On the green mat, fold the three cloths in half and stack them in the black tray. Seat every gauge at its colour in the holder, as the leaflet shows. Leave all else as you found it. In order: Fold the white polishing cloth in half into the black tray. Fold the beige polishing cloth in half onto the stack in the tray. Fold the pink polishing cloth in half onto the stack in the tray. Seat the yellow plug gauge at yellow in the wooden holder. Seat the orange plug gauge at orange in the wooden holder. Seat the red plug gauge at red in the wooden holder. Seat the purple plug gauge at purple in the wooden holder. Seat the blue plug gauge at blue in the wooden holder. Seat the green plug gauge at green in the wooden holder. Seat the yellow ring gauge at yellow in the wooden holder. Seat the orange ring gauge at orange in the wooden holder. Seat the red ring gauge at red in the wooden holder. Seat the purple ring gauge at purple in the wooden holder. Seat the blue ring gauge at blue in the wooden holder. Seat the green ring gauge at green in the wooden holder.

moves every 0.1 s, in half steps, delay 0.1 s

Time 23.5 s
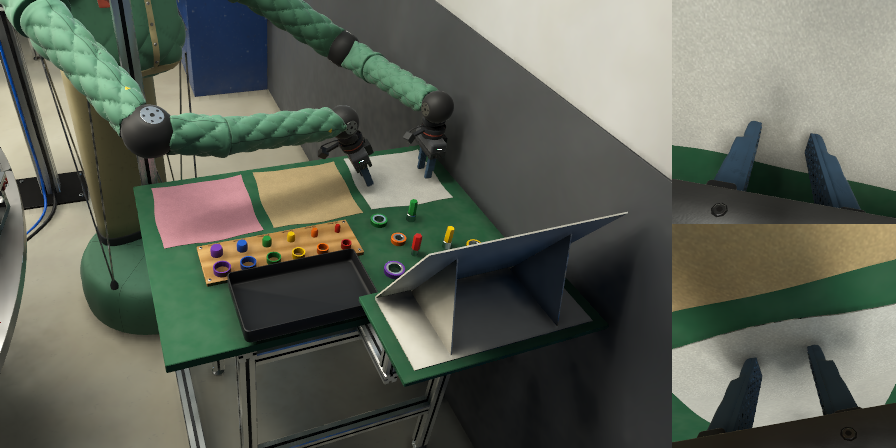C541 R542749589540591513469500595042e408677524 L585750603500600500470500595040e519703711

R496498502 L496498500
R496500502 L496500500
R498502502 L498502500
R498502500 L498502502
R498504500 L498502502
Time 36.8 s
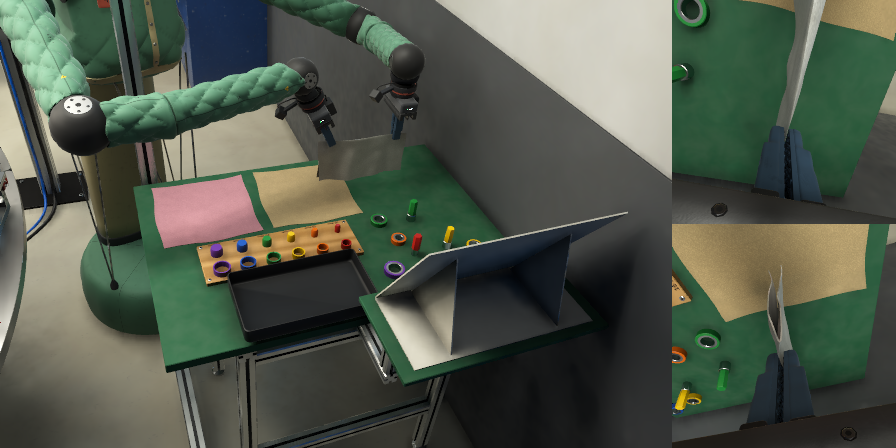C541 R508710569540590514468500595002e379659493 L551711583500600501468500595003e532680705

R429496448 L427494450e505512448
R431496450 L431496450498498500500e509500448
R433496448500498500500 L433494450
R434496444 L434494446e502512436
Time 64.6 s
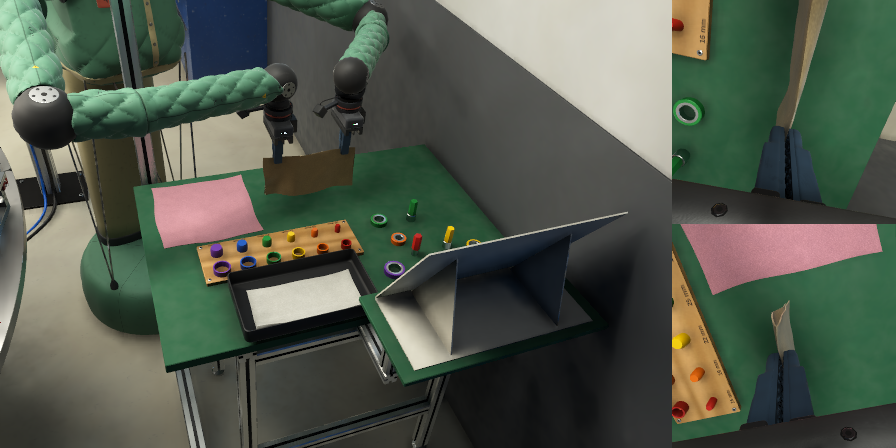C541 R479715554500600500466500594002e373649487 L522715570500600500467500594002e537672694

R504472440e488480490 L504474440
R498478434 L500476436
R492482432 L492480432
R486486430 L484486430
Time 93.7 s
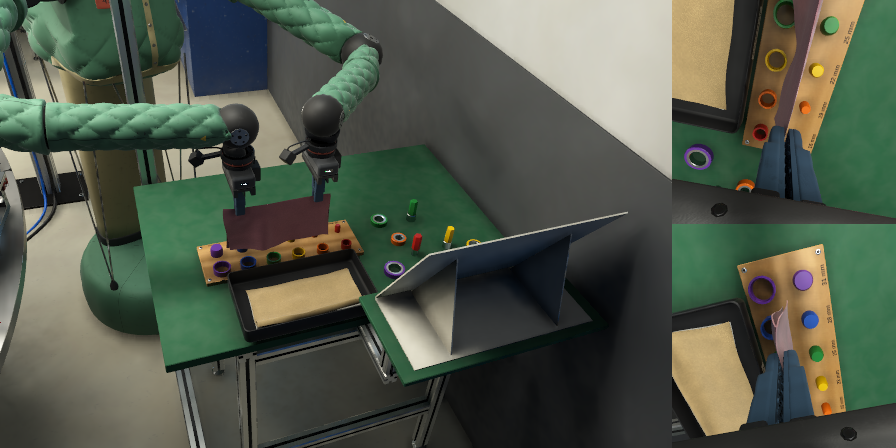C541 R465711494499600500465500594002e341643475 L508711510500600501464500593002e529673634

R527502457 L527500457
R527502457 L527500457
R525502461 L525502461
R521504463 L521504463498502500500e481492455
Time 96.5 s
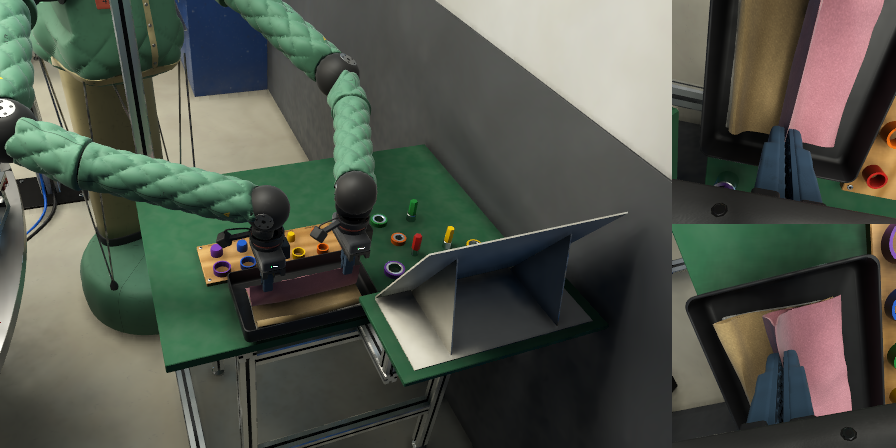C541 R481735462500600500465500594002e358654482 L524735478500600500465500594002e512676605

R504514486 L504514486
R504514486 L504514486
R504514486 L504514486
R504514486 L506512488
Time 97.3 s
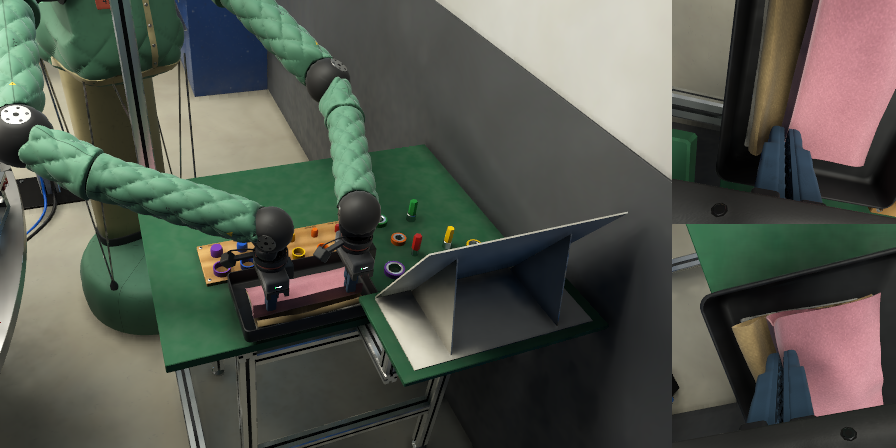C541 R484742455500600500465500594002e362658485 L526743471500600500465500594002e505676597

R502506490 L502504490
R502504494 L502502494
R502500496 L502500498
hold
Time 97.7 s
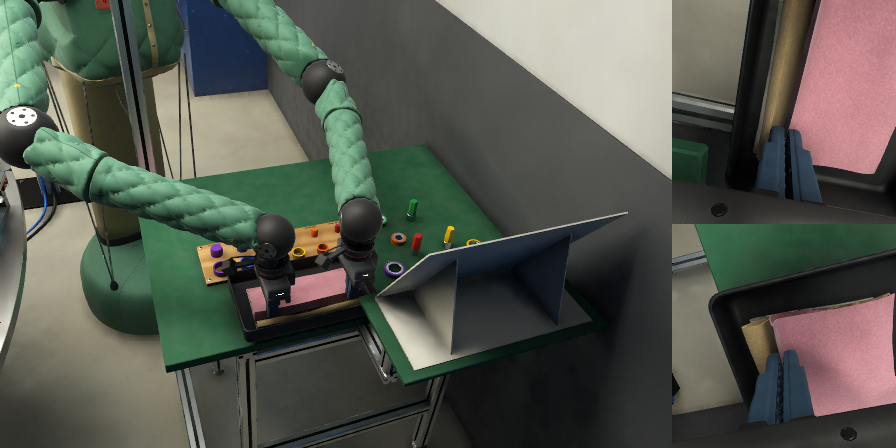C541 R484744453500600500465500594002e364659485 L527744469500600500465500594002e503675594

L500496500
hold
hold
hold
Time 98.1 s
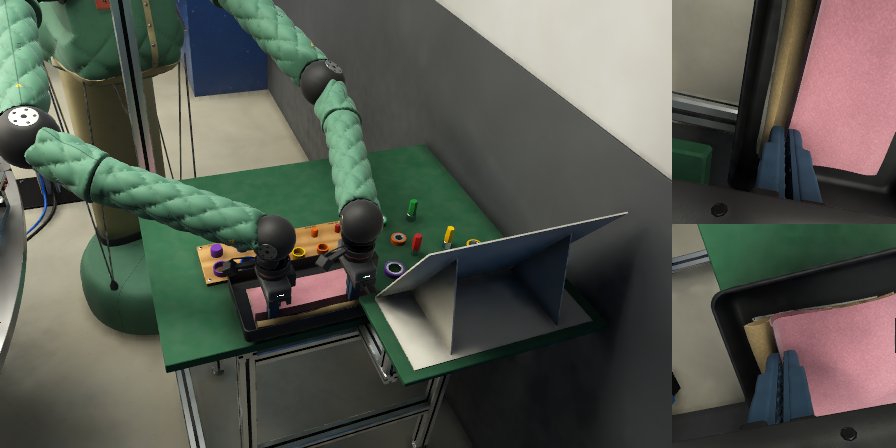C541 R484744453500600500465500594002e364659485 L527744469500600500465500594002e503675594

R498498502500500500504 L498496502500500500504
hold
R498496502500500500511 L498496502500500500510
hold
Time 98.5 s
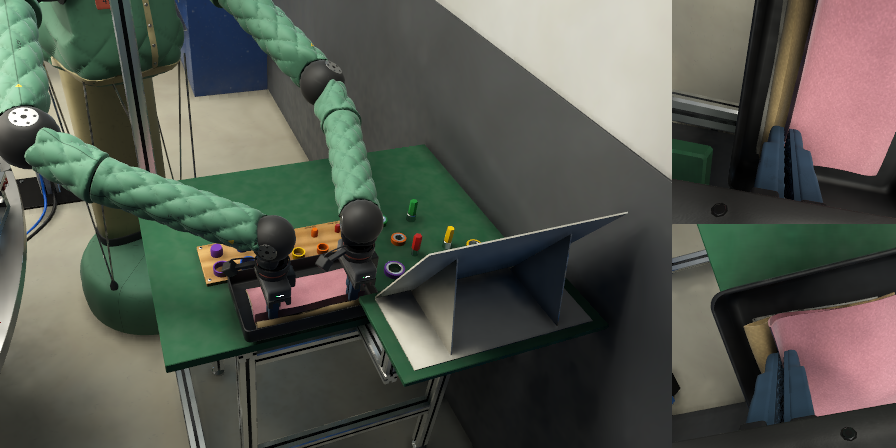C541 R484744453500600500465500594013e364659485 L527744469500600500465500594013e503675594

hold
hold
R500496502500500500507 L498496504500500500508
hold
hold
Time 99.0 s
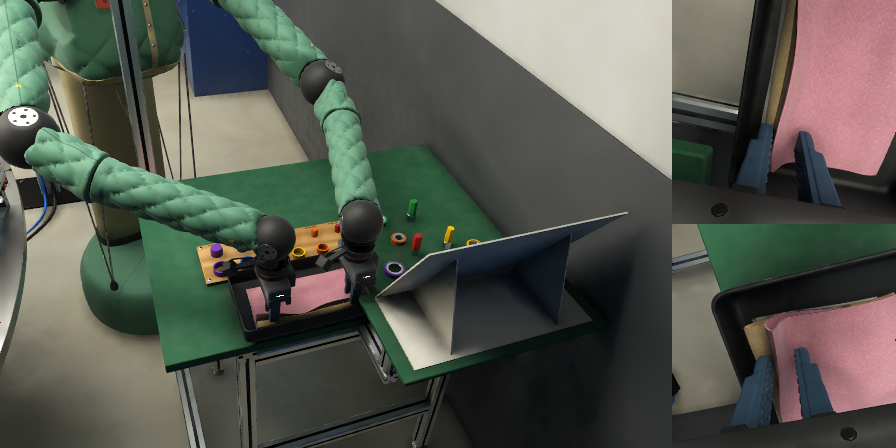C541 R484744453500600500465500594020e364659485 L527744469500600500465500594021e503675594

L498496502
hold
R498496502
R498494502 L498494502
R498492502 L498490502
R498486500500500500503 L498486500500500500503
R500482500 L500480500
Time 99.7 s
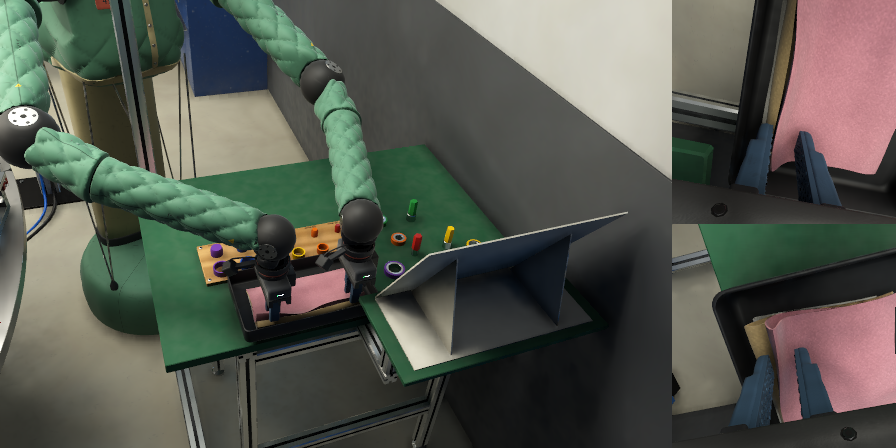C541 R484743452500600500465500594023e364658485 L527743468500600500465500594024e503675594

R500476498500500500504e522496511 L500476500
R500474500e526492509 L500474500
R500472498 L498474500
R500472502 L498472502
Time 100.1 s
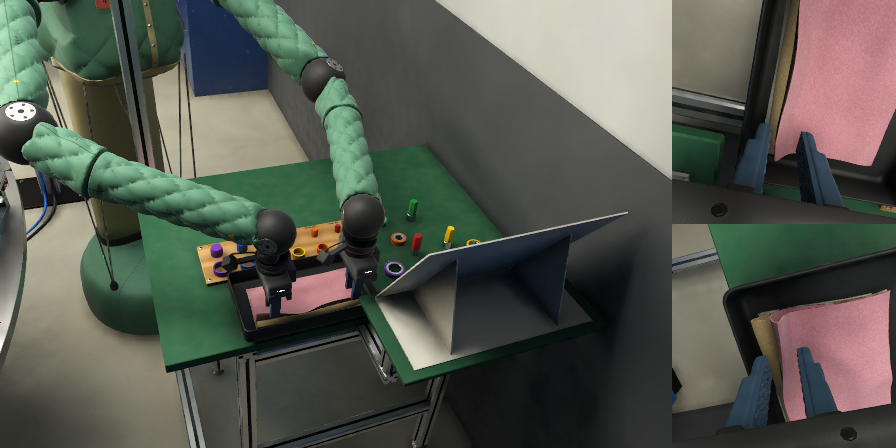C541 R485738452500600500465500594024e364655484 L527738468500600500465500594024e504673594

R496468504500500500505 L498468506500500500505
R492464514 L494466514
R491460522500500500505 L491460524500500500510e506488502
R489458530 L489458532
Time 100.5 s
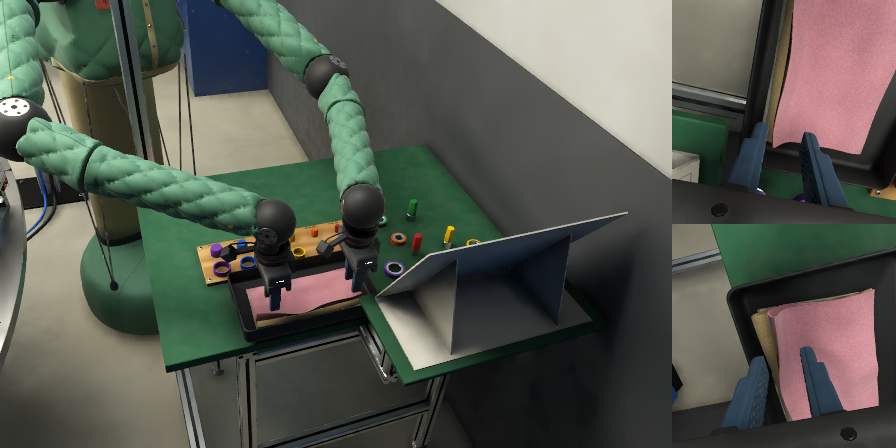C541 R484731455500600500465500594034e361652483 L526731471501600500465500594034e507672597

R487456536500500500504 L487454534500500500504
R485458536 L485458536
R487462528 L487462530
R493474520 L491474520
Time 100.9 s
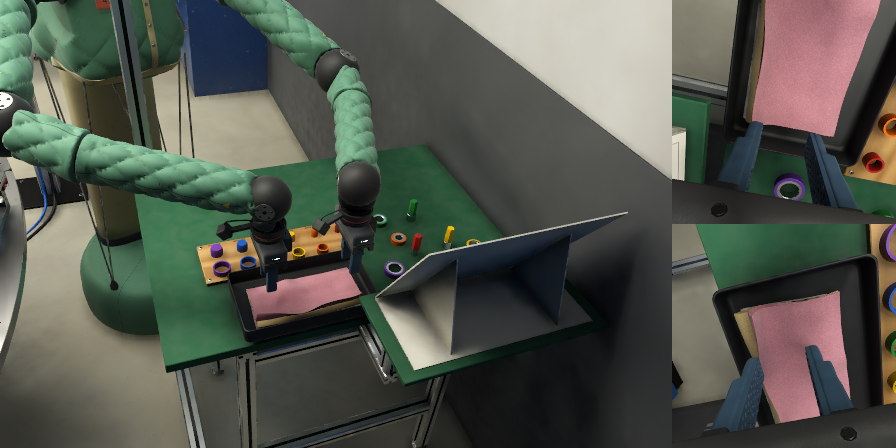C541 R481724461500600500465500594038e356649480 L524724477501600500465500594038e513671604

R494484512 L494484512
R496492506
L498496502500500500503
L498496502
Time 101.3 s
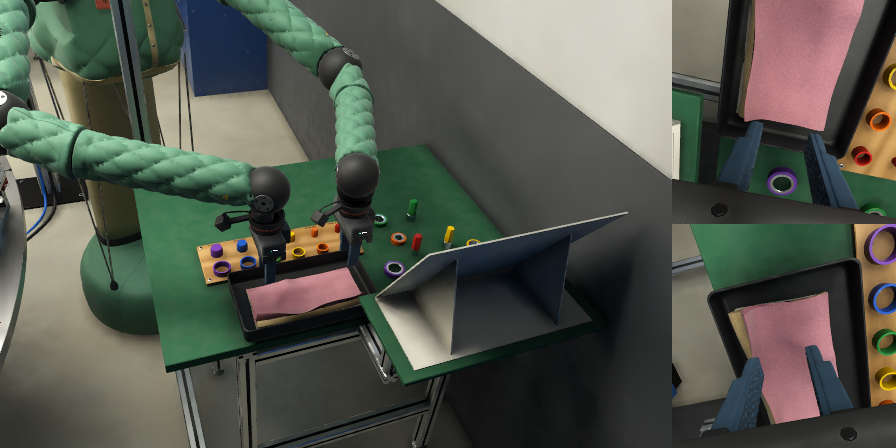C541 R481723462500600500465500594038e356648480 L524723478500600500465500594038e514671605

hold
hold
hold
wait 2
R494494502500500500503 L504496506500502500500
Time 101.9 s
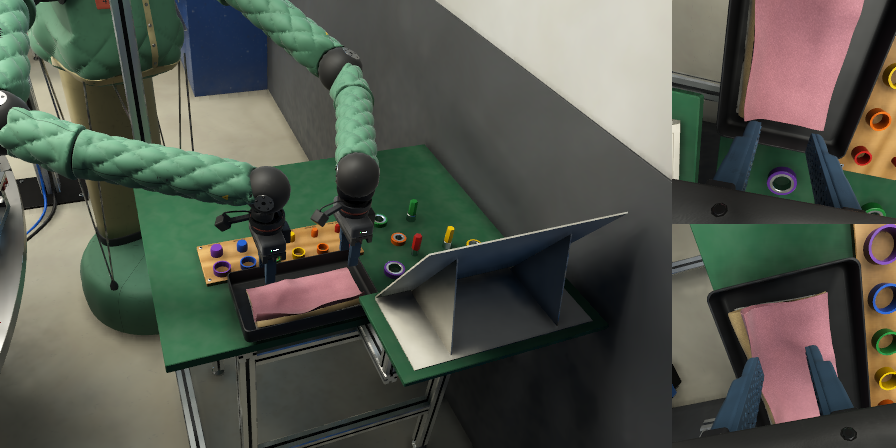C541 R481723462500600500465500594038e356648480 L524723478500600500465500594041e514671606

R486490502500502500504 L514496512500504500500
R472486503500504500500 L529496521500510500500
R462482503500506498503 L539498529500516500500
R448476503500508498500e468494489 L555498541500522500500e512490514
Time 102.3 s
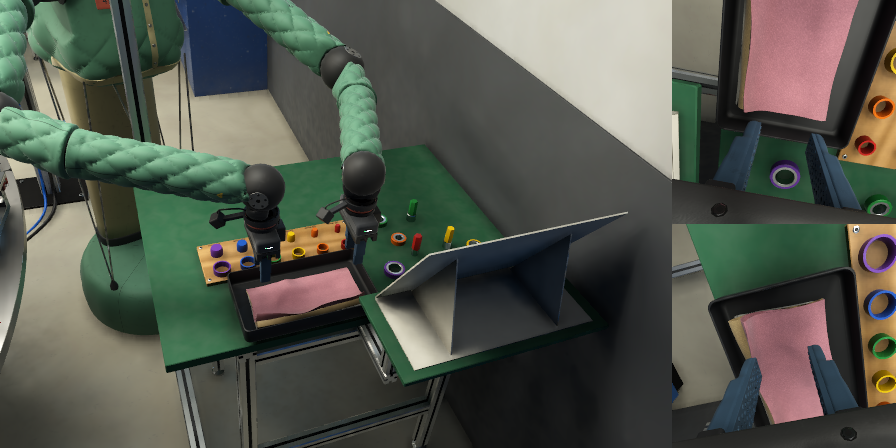C541 R475720462501600500468500595045e350647478 L530723483500600500473500596041e516671609

R438470504500508500503 L565498548500526500500e517490520
R434468504500508500500 L571496550498528500500e519488521
R432468504500510500503 L573500552498528500500
R430468504500512500500 L578498554500528500500
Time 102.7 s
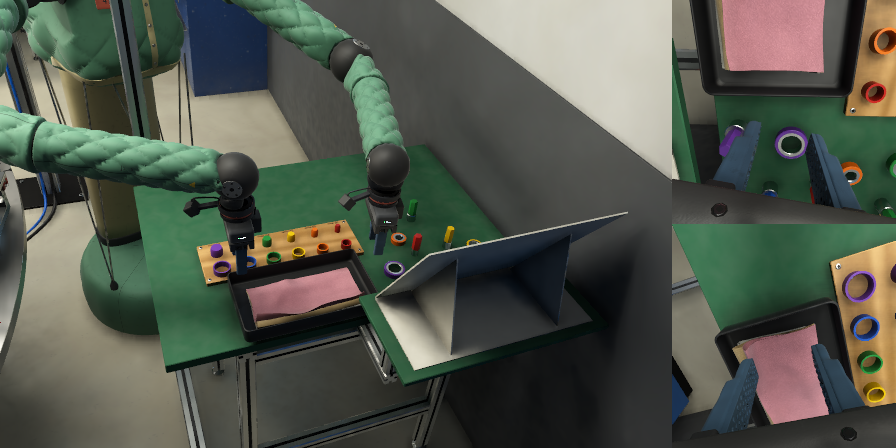C541 R463715463501600500473501596051e337644475 L544723491501600500490500600041e523668618

R430468504502510502504 L578498554500530502500
R430470502502510502500 L577498552500530500500
R430470504500510500500 L578498554500528500500
R428470504500510500500e448490495 L573498552500528500500e508488508
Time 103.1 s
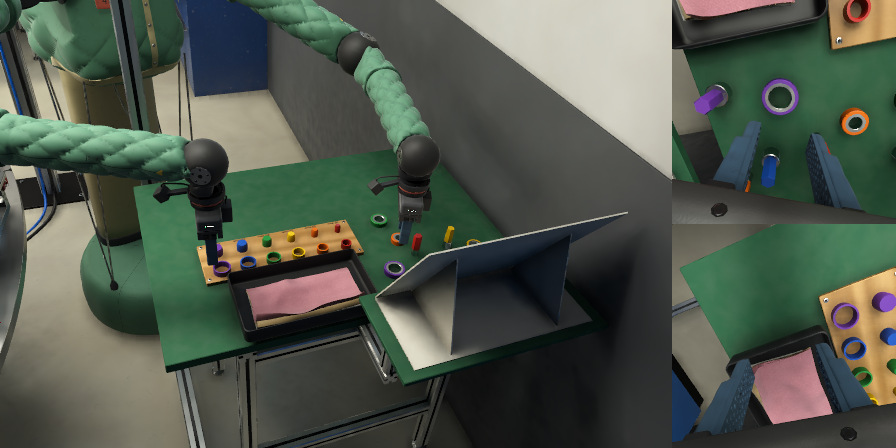C541 R448709463501600500481501598055e322641473 L562724503500600500514500599041e527667626

R428468504500510500504 L573498552500528500500e508484506
R432470506500510500500 L565500546500526500500
R434474508502510500500 L557502542500522500500
R434476508502512502500 L549504537500518500500
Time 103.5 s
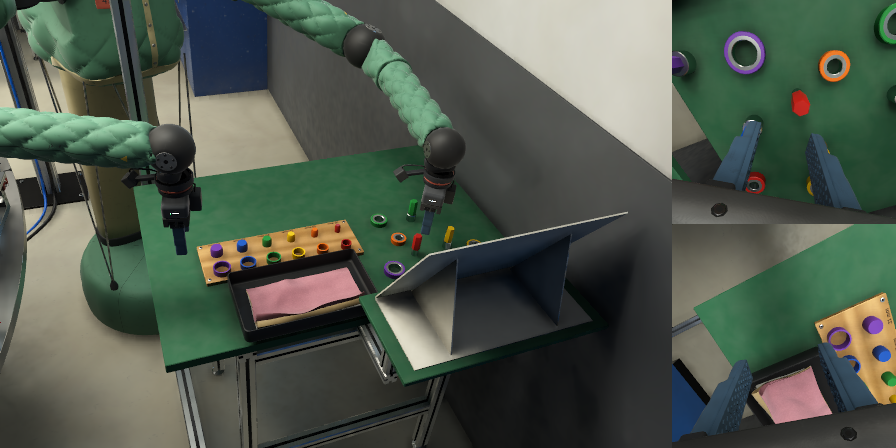C541 R434703464501600500489500599059e308638472 L575724512499600500531500595041e531665632

R434478510500512502500 L543506533500514498500
R436478512500512500500 L537508529500512498500
R436478512500512500500 L535508529500512500500
R438480512502512500500e456494505 L535508527500512500500
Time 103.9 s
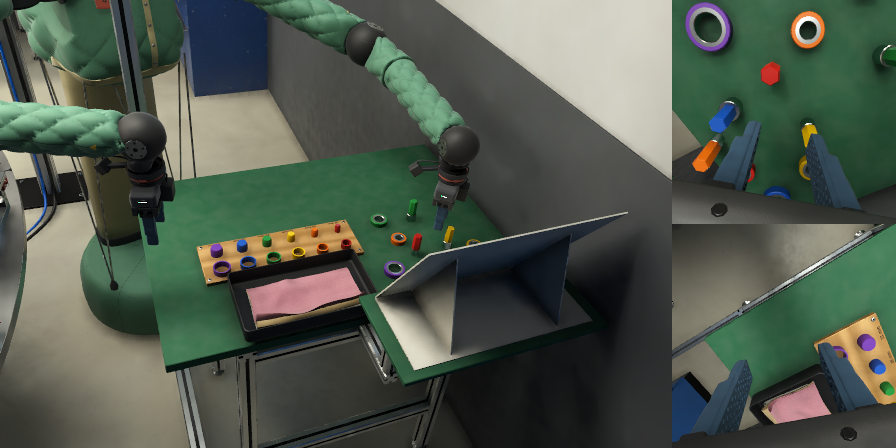C541 R421699466501600499497501600059e295637473 L583727518499600500539500592041e532665635

R442482512502510500500 L533508527500512500500
R448484509500508500500 L527506523500510500500
R458486507500508502500 L521504519500506500500
R470488505 L514502514500504500500
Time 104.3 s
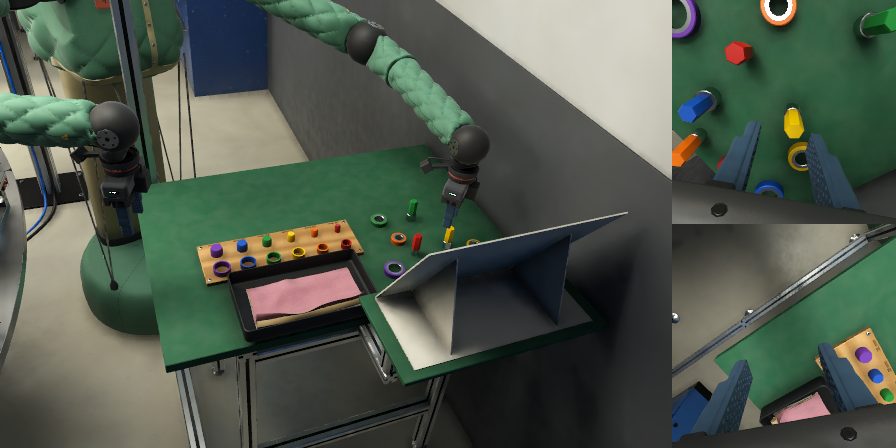C541 R411697468500600500504500600059e285635475 L589728522499600500545500589041e533665636

R482492504 L510502510500504500500
R492496504500502500500
hold
L498496502
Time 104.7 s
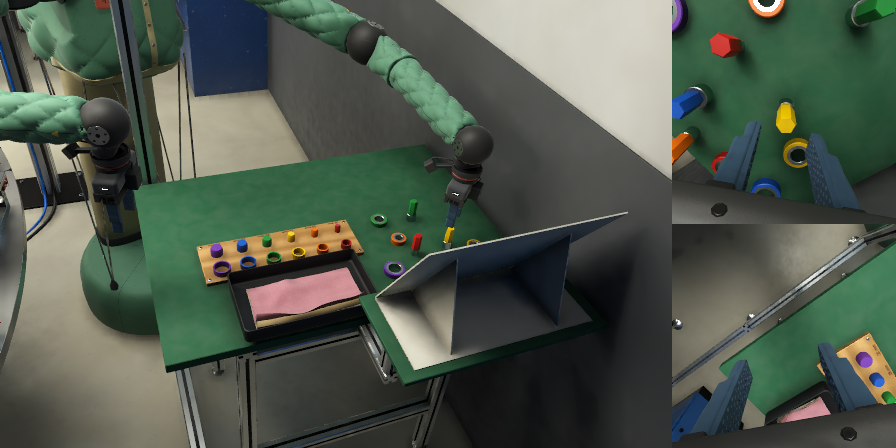C541 R410696468500600500505500600059e283635475 L590729522499600500546500589041e533665637

hold
R498496502
Le483514470
Le477530467
L498498502e471542465
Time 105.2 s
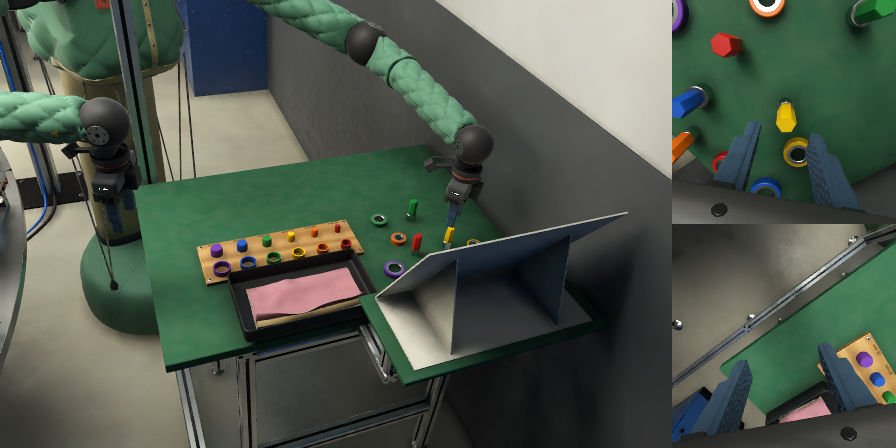C541 R410696468500600500505500600059e283635475 L590729522499600500546500589041e532667636

Le469544461
Le469540461
L498498502500500498500e469538459
Le467536459
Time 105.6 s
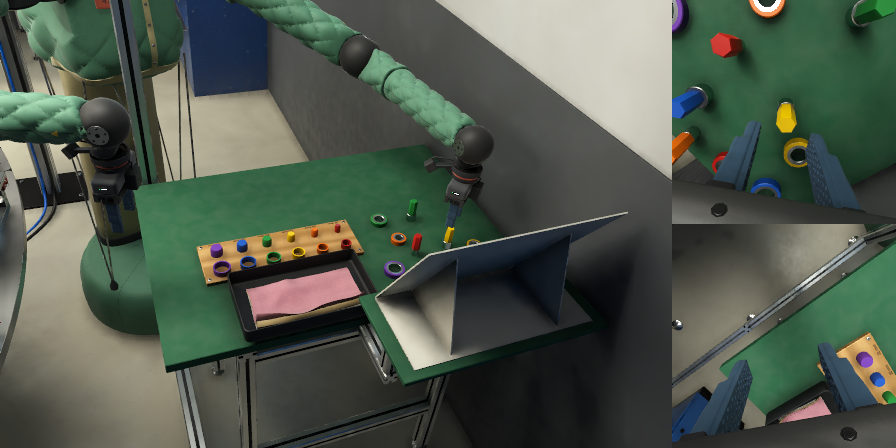C541 R410696468500600500505500600059e283635475 L590729522499600500546500589041e528676634

Le467534455
Le467532453
Le467526453
hold
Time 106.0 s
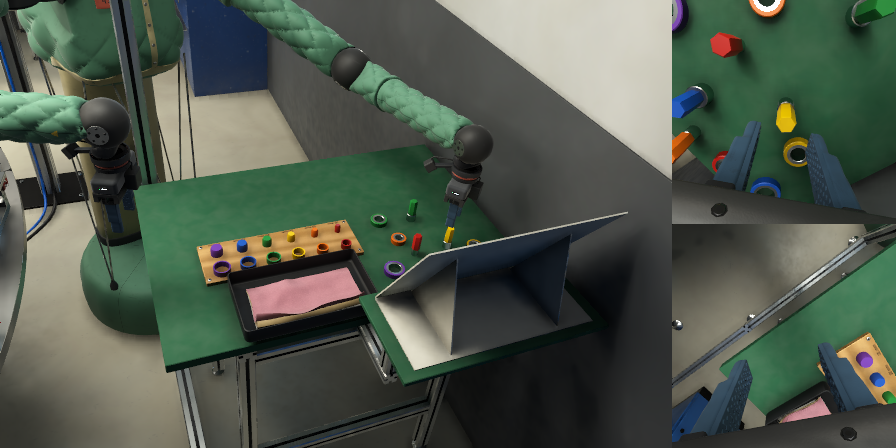C541 R410696468500600500505500600059e283635475 L590729522500600500546500589041e522685630

hold
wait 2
L500496504
R504498504500498500500 L502496508 B500500499
R508498504 L504498514500498500500 B500500497
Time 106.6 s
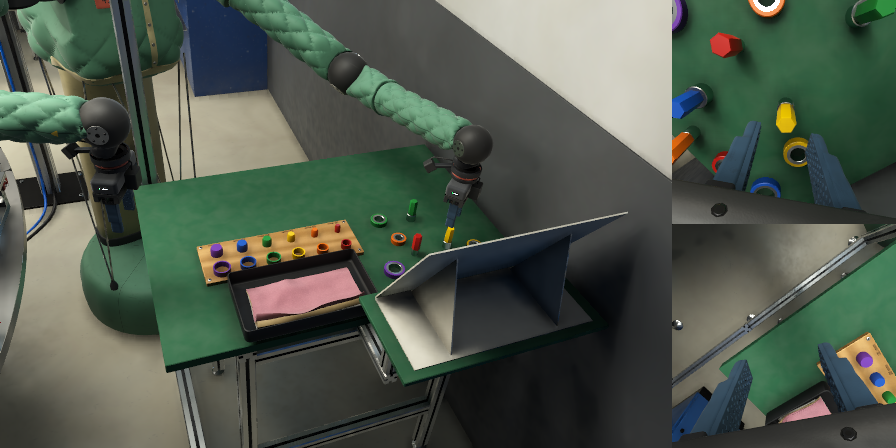C541 R410696468500600500505500600059e283635475 L590729523500600500546500589041e522685630

R512498506500498500500 L506498518 B500501495
R514496508500498500500 L509498524500496500500 B500501494
R518496510500496500500 L513496530 B500501492
R522496509 L515496534500496500500 B501501490
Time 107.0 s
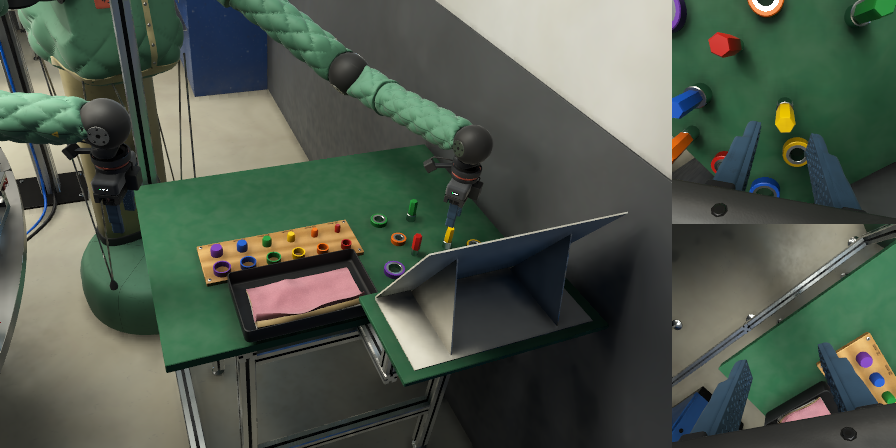C541 R410696468500600500504500600059e283635476 L590729523500600500546500589041e523686631

R524498511500496500500 L515496536500496500500 B501501489
R530498511500494500500 L519498543500494500500 B500501488
R532498513500494500500 L521498549500494500500 B500502486
R534496515498494500500e548500491 L521496553498494500500 B501502484
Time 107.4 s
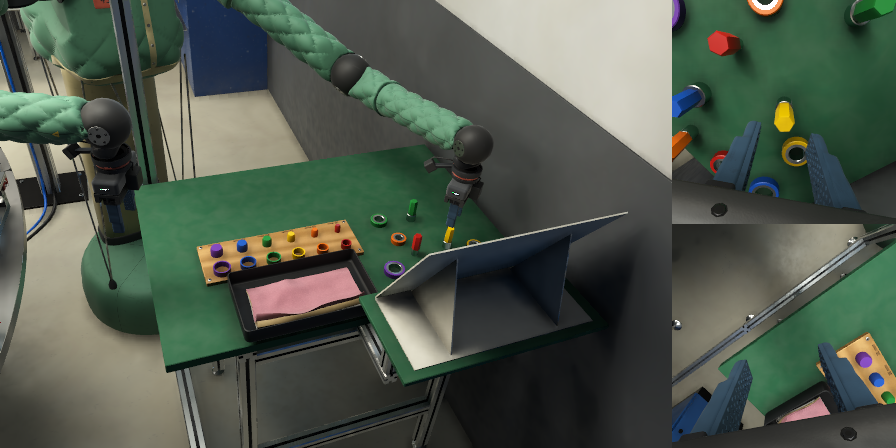C541 R410696468500600500504500600059e283635477 L590729523500600500546499589041e524687632

R540496515498494500500 L526496557498494500500 B501502483
R544496515500492500500 L528498561500492502500 B500502482
R546496517500492498500 L530496565502492502500 B500503481
R544496517500492498500 L528496567500492500500 B501503480
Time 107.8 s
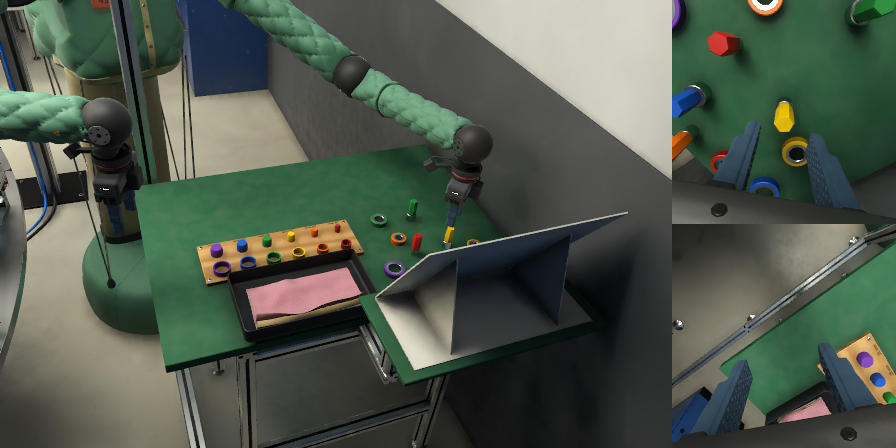C541 R410696468500600500504500600059e283635479 L590729523499600500546500589041e527689633

R549496519500492500500 L530496571500492498500 B501503478
R551498519500490500500 L532498575500490500500 B501502477
R555498521500490500500e566506490 L534494577500490500500 B501502477
R553498519500490498500e568502490 L534496581500490500500 B501503476
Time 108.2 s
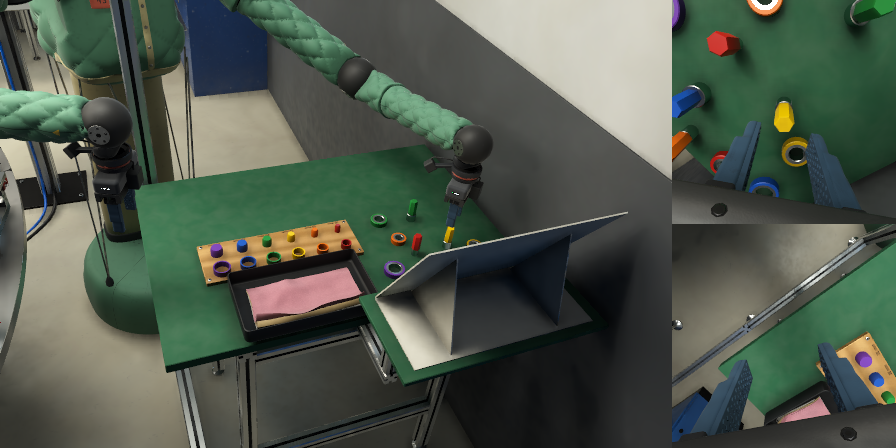C541 R410696468500600500504500600059e284636482 L590729523500600500546500589041e530691634

R555498519500490500500 L534496581500490500500 B501503475
R557498520500490500500 L536498583500490500500 B501503475
R559496520500490498500 L536496583500490500500 B500503475
R559496520500490498500 L538496585500490500500 B500503474
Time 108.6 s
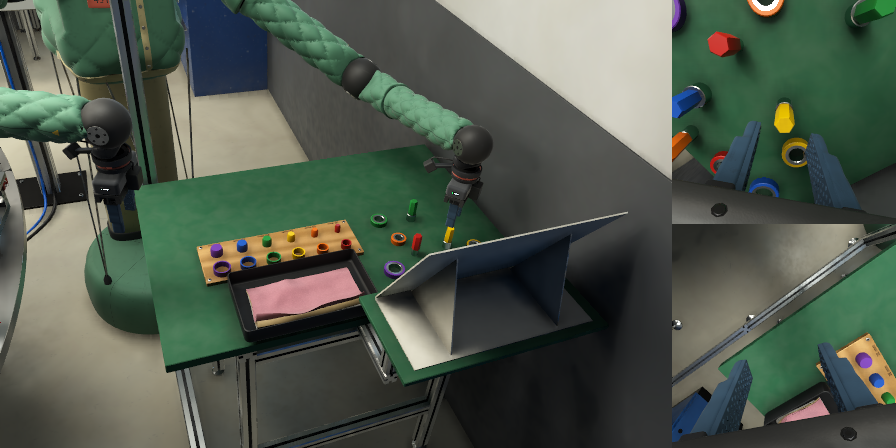C541 R410696468500600500504500600059e284636485 L590729523500600500546500589041e533691636

R557496522500490500500 L536494587500490500500 B501503474
R557496520500490500500e574500490 L536494587500490500500 B501503474
R559500520500490500500 L536498585500490500500e515494552 B501504474
R561498522498490498500 L536498585500490500500e515488554 B501504474
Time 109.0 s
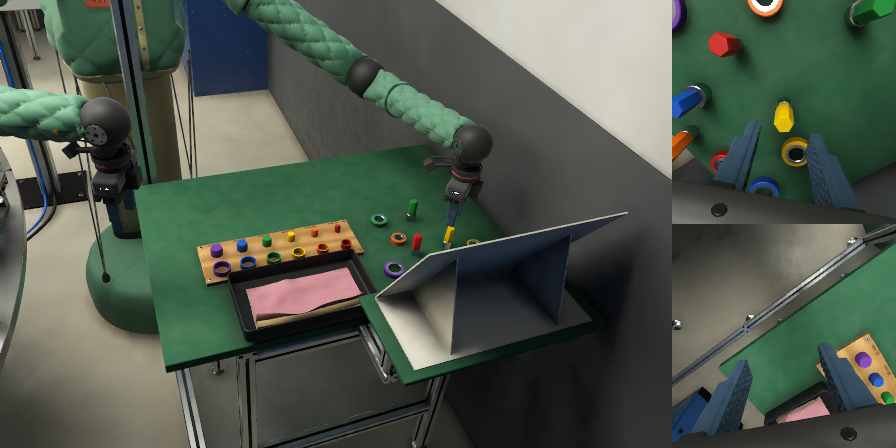C541 R410696468500600500504500600059e284635489 L590729523500600500546500589041e537692638

R559496522498490500500 L538492585500490500500 B501503475
R555500523500490500500 L536498585500490500500 B501503475
R553498521500490500500 L536494583500490500500 B501503475
R555498521500490498500 L534496581500490500500 B501503475
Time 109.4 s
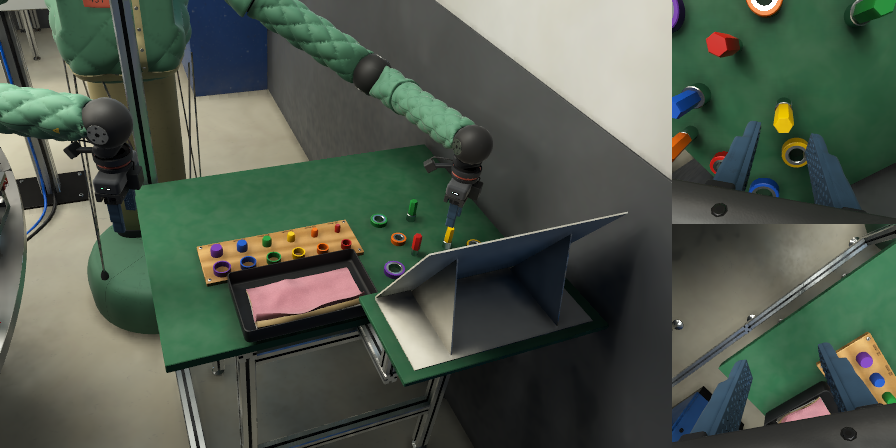C541 R410696468500600500504500600059e285635493 L590729523500600500546500589041e541688640

R555498519500490498500 L534496579502490500500 B501503476
R553496519500492500500 L534496577500490500500 B501503477
R551496519500492500500 L532496573500490500500 B500502478
R547496519500492500500 L530496571500492500500 B500502479
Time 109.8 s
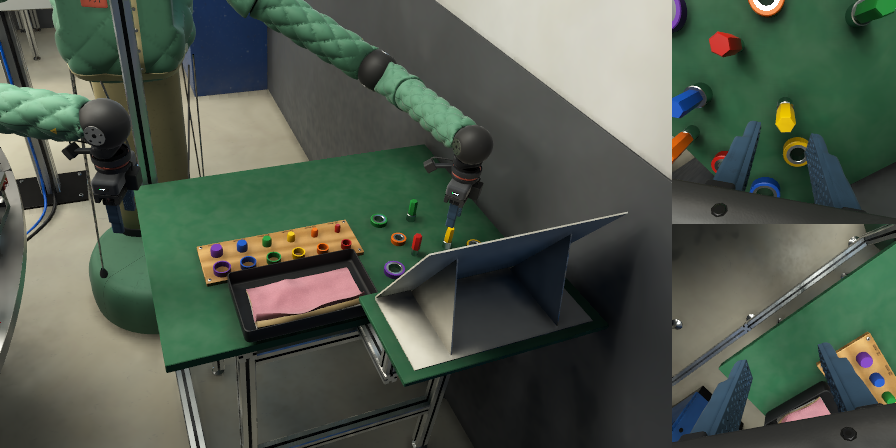C541 R410696468500600500505500600059e286636496 L590729523500600500546500589041e544685641

R542496517500492498500 L528494567500492500500 B501503480
R542496515500492498500 L526494563500492500500 B501503481
R540498513500492500500e556500494 L526498559500492502500 B501502482
R536498515500494500500 L524498557500494500500 B500502483
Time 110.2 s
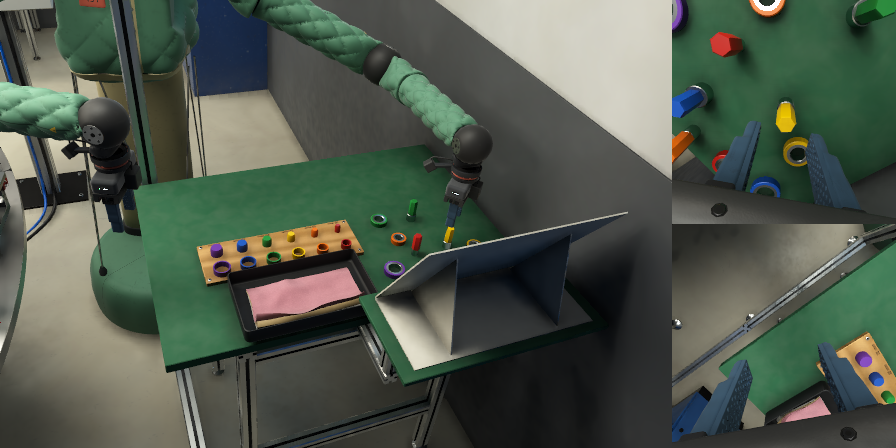C541 R410697468500600501504499600059e286637499 L590729522500600500546500589041e547681642

R532494513498494500500 L521494551500494500500 B500502485
R528498513500494500500 L519494547500494500500 B500502486
R528496511500494500500 L517494544 B501501488
R522498509 L515498538500496500500e504490512 B501501489
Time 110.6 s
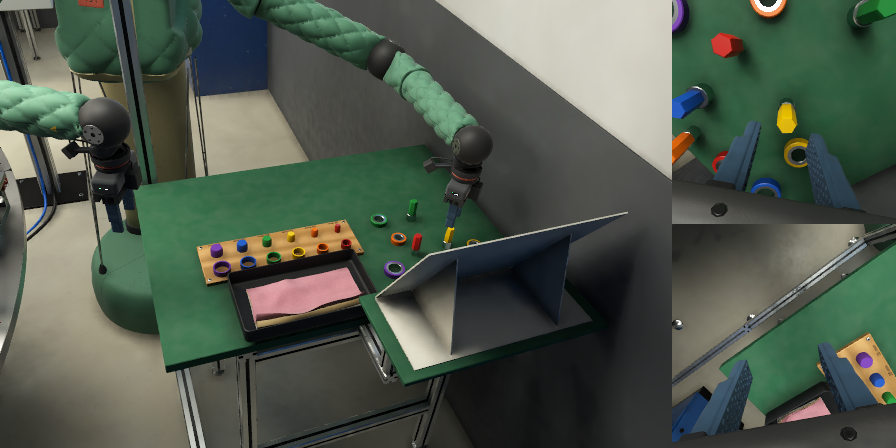C541 R410696468500600500504500600059e286637501 L590729522500600500546500589041e549678643

R520498507500496500500 L513496532500496500500 B500501491
R516498508 L511494528500496500500 B500501492
R512496508 L507496526 B500501494
R506494506498498498500 L504496518 B500501495
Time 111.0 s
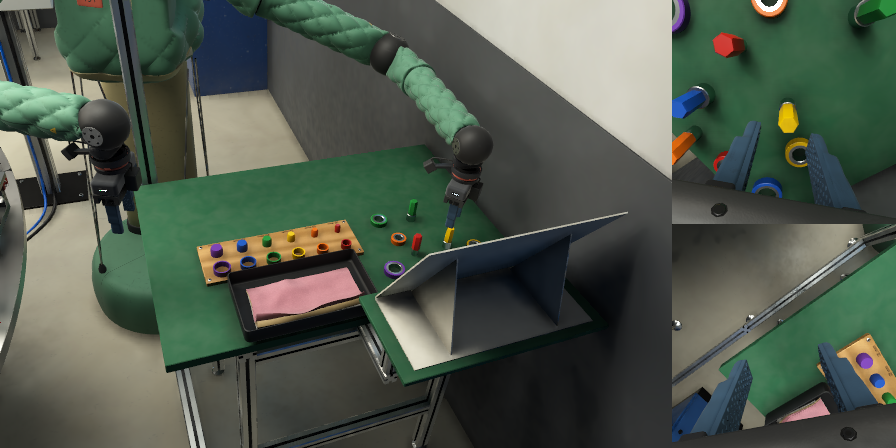C541 R410696468500600501505499600059e287637503 L589729522500600500546500589041e550674644

R502496504 L502496512
R500498502
hold
hold
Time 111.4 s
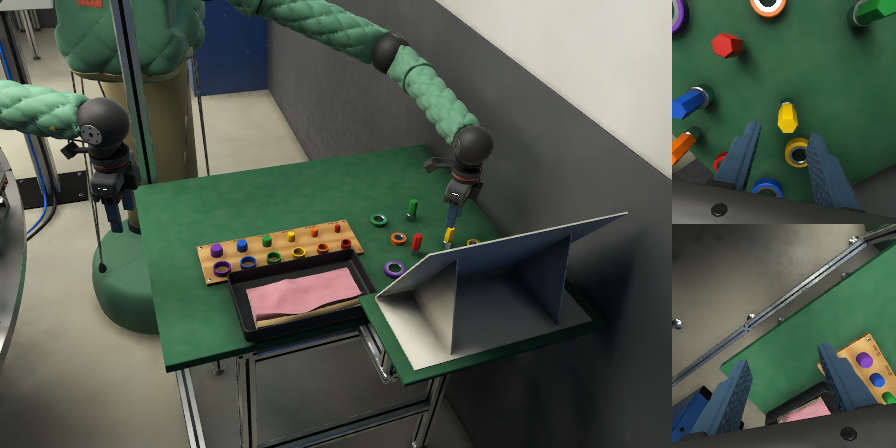C541 R409696468500600500504500600059e286637503 L590729522500600500547500588041e550674644

L498496504500498500500
hold
hold
L496498504500504500500
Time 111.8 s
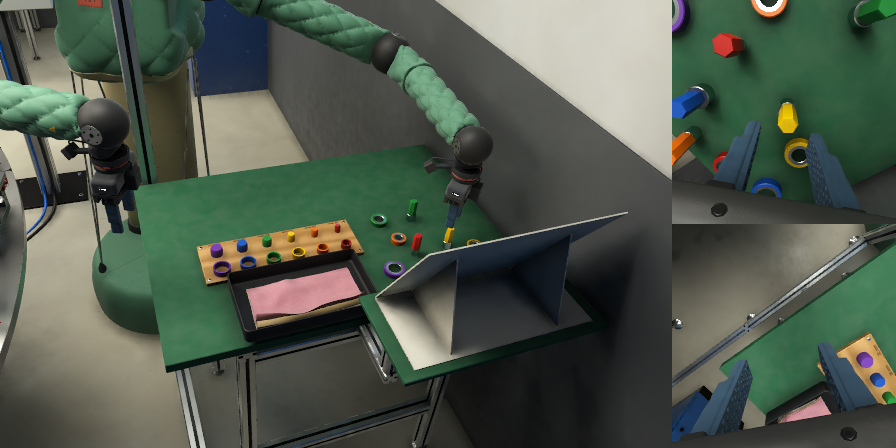C541 R410696468500600500504500600059e286637503 L590729522499600500546500589041e550674644

L498502504500508500500
L498510504500514500500
L500516506500520498497
L500522506498524498500
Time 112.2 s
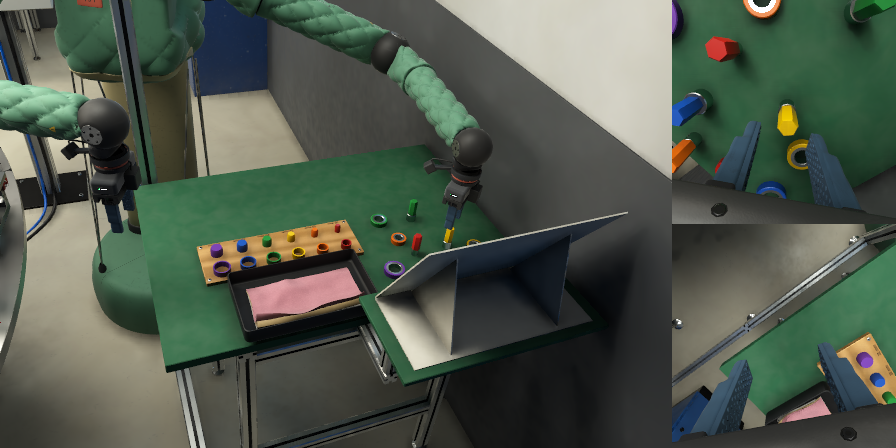C541 R410696468500600500504500600059e286637503 L590732522500600500556500583041e550674644

L502524508498522500500
L500526508500518500500
L498526506500514500500
L496526504500510498500
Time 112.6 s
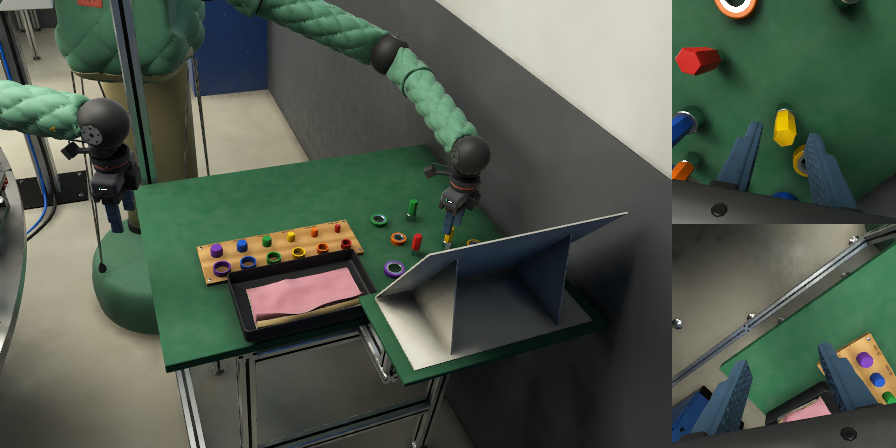C541 R410696468500600500504500600059e286637503 L590737523500600500565500576038e550675644

L498526504
L498522504500504500500
L498518504
L498512504
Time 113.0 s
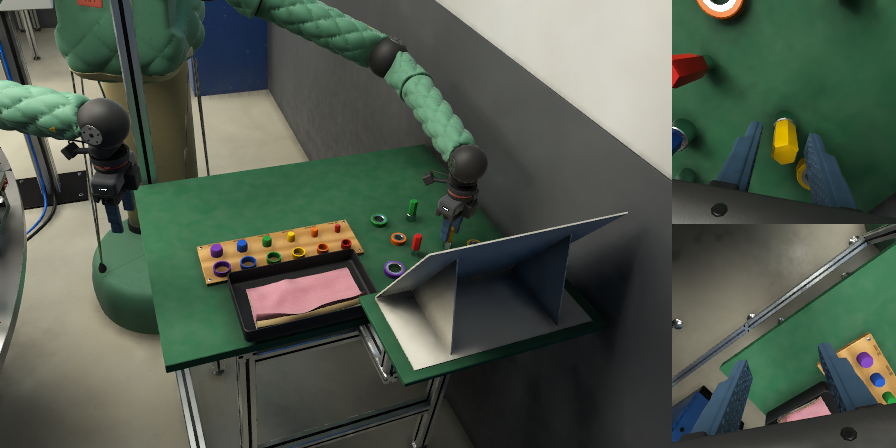C541 R410696468500600500504500600059e286637503 L590743523500600500568500574038e549678643

L498504504
L498498502
hold
hold
hold
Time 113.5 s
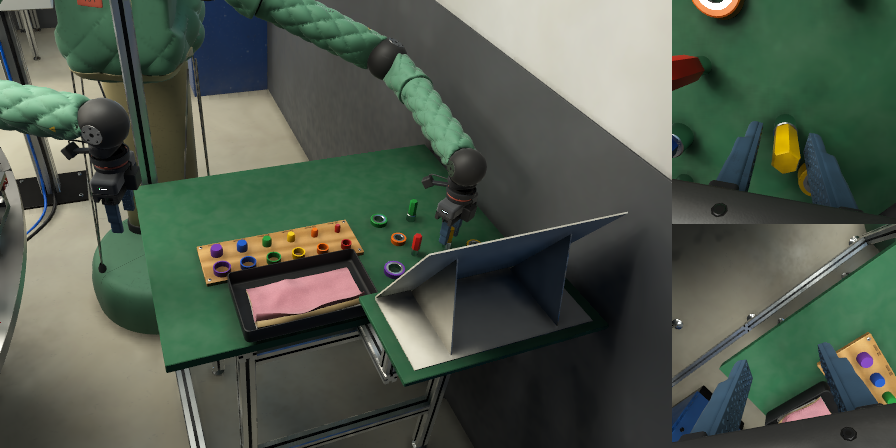C541 R410696468500600500504500600059e286637503 L590744523500600500568500574038e549678643

hold
hold
L496494506
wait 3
L500496504500500500497
L500498504500500500489
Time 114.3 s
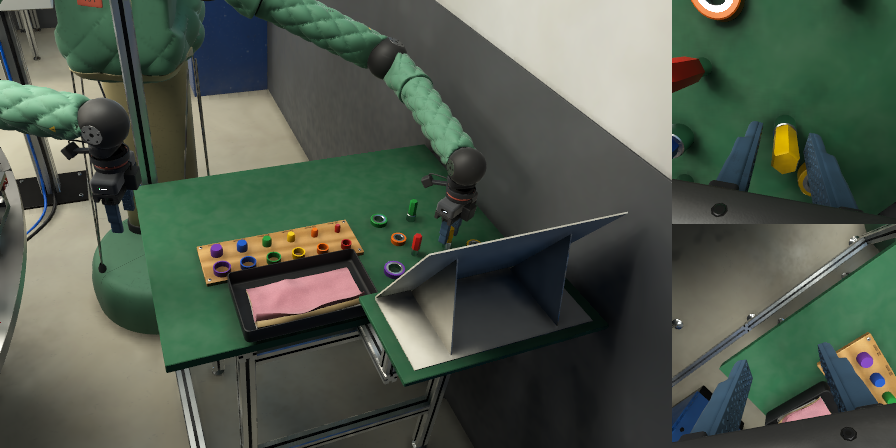C541 R410696468500600500504500600059e286637503 L590744523500600500568500574038e549678643

L502498504
L502498502498500498490
L502496502
L500498504500498500500
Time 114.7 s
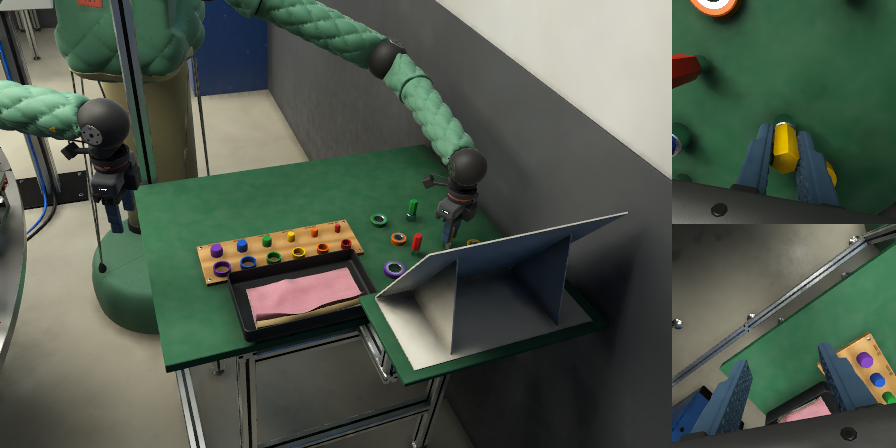C541 R410696468500600500504500600059e287637503 L590744523500600499568500573020e549678643

hold
L498498504500500500496
hold
L498498504500500500490
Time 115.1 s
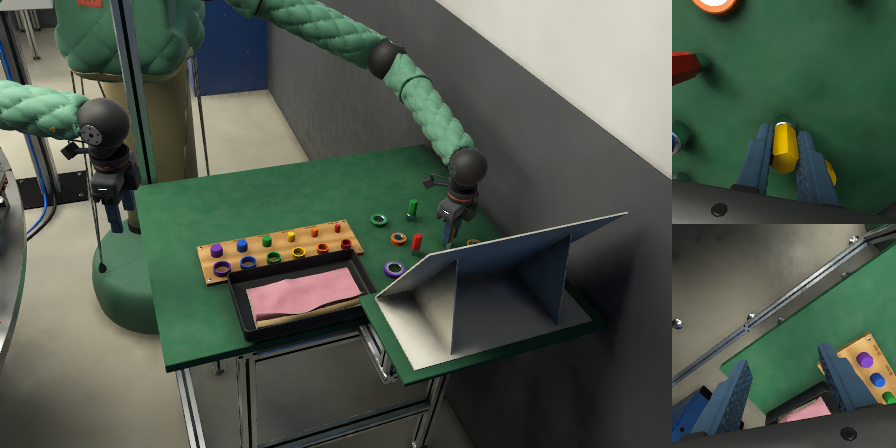C541 R409696468501600500504500600059e287637503 L591744523500600500567500574020e549678643

hold
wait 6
L498492504
L498486504
L498474504
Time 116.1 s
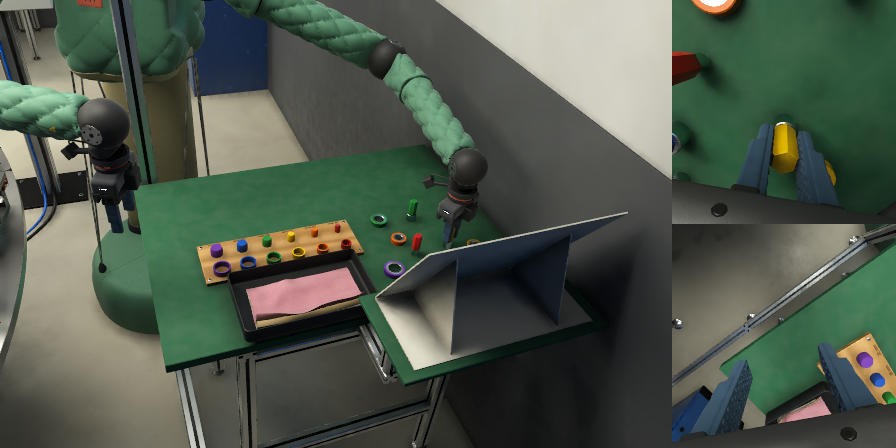C541 R410696468500600500504500600059e287637503 L591743523500600500567500574020e549678643

L498464504
L498452504
L496446504
L490440502
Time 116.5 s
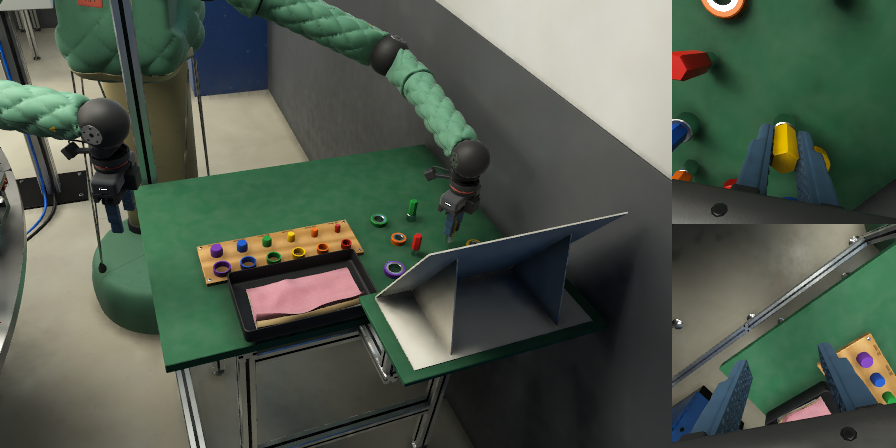C541 R410696468501600500504500600059e286637503 L591735523500600500567500574020e550674644

L482444500
L470450497
L454458495
L436468492
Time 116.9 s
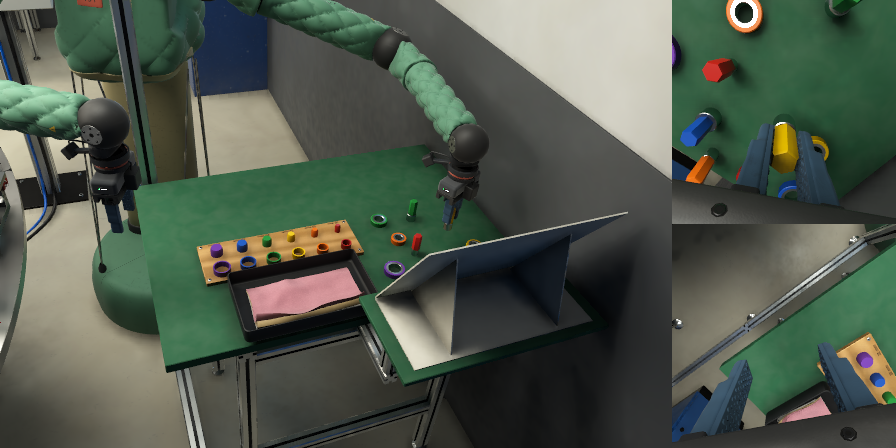C541 R410696468500600500504500600059e286637503 L583725521500600500567500574020e551671645

L422478488
L410488484
L401494483
L395496481
